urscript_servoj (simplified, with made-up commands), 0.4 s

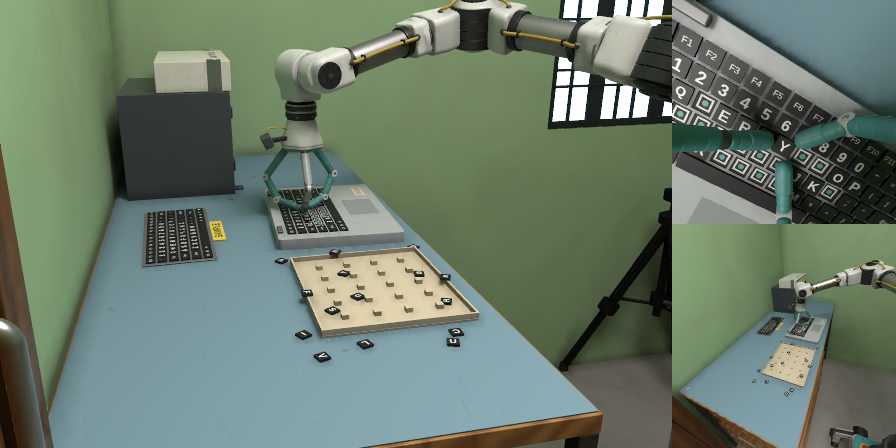R joints 115 60 -122 87 101 -76 113, 618 -481 2, 0 1 -100, 0 -100 -1, 21, tips 0 -16 167, 15 9 168, -15 9 168. Torso joints 284. Base. Camera 796 733 415, -19 -93 -33, -98 20 0
servoj([2.0102, 1.0478, -2.1336, 1.5189, 1.7593, -1.3182, 1.9744])
rq_move(224)
set_thumb([0.000, -0.016, 0.167])
set_index([0.015, 0.009, 0.168])
set_middle([-0.015, 0.009, 0.168])
set_torso([0.284])
set_base([0.000, 0.000, 0.0000])

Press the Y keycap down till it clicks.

servoj([2.0230, 1.0567, -2.1286, 1.5290, 1.7586, -1.3342, 1.9767])
set_middle([-0.015, 0.009, 0.167])
